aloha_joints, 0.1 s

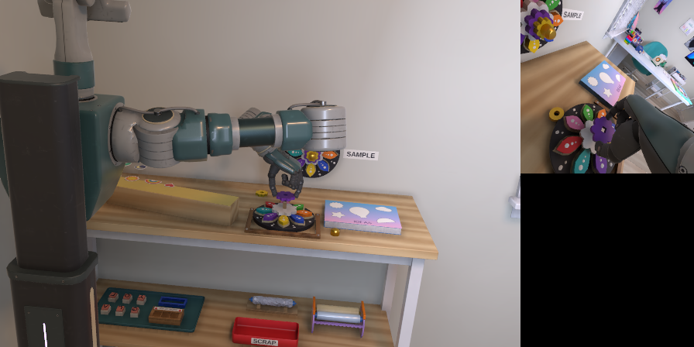R joints 107 76 -119 116 -122 100 -52, 436 -420 80, 2 -1 -100, 4 -100 1, 28, tips 15 17 124, 15 77 126, 6 44 68, -10 41 61, -22 40 55. Torso joints 629. Base. Camera -943 -445 639, 94 7 -34, 9 -99 5
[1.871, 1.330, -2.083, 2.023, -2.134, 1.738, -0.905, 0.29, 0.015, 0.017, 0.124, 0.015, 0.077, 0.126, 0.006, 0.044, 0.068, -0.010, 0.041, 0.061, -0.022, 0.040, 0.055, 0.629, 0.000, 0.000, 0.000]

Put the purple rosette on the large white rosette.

[1.825, 1.319, -2.048, 2.007, -2.120, 1.746, -0.897, 0.14, 0.015, 0.021, 0.124, 0.016, 0.072, 0.125, 0.006, 0.044, 0.068, -0.010, 0.041, 0.061, -0.021, 0.040, 0.055, 0.632, 0.000, 0.000, 0.000]
